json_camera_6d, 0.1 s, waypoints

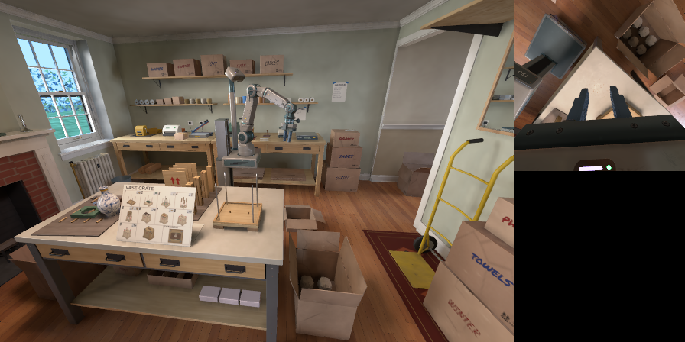R 221 -227 1464, -9 95 28, 62 28 -73, 34. Base. Camera 725, -2 -93 -36
{"arm": {"position": [0.221, -0.227, 1.464], "rotation": [0.777, -0.113, 0.620, 0.624, 0.275, -0.732], "gripper": 0.034}, "base": [0.000, 0.000, 0.000]}

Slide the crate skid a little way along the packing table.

{"arm": {"position": [0.201, -0.189, 1.431], "rotation": [0.839, -0.100, 0.535, 0.538, 0.292, -0.791], "gripper": 0.034}, "base": [0.000, 0.000, 0.000]}
